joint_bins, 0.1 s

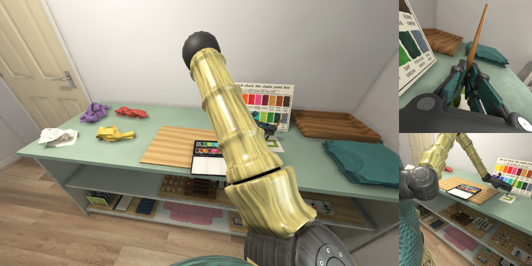R joints 123 15 -43 104 116 60 149, 389 -832 83, -71 -68 -17, -69 72 -1, 9. Torso joints 528. Base. Head -40 36. Camera 117 -57 572, 62 -52 -59, -64 -77 0

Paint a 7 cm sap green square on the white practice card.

128 128 128 128 128 128 129 0 128 128 128 128 128 128
